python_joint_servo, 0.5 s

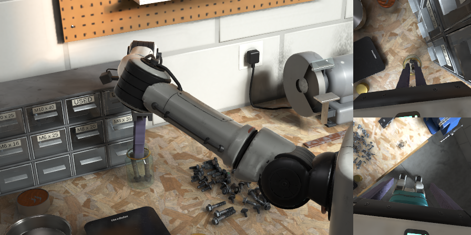R joints 132 12 -86 96 -47 97 -93, 305 7 1206, 0 0 -100, 0 -100 0, 128. L joints -18 112 -4 68 -68 78 -81, 358 681 994, -5 9 -99, 87 50 0, 15. Torso joints 381. Camera -770 90 1750, 81 35 -46, 38 -93 -4
right.servo_j([2.307, 0.218, -1.505, 1.668, -0.827, 1.698, -1.616])
right.gripper.move(0.128)
left.servo_j([-0.319, 1.953, -0.071, 1.192, -1.178, 1.364, -1.414])
left.gripper.move(0.015)
torso.move(0.381)

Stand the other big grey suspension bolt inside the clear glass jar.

left.servo_j([-0.290, 1.976, -0.071, 1.184, -1.167, 1.403, -1.420])
